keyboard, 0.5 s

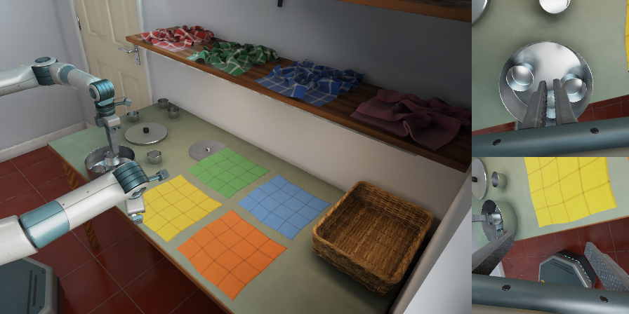R -292 699 737, -23 79 57, 27 61 -74, 128. L -473 754 1091, 0 100 -1, 65 0 -76, 12. Base. Camera 1647, 2 58 81, 100 -4 0

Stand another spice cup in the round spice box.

L> d2 w2 e1
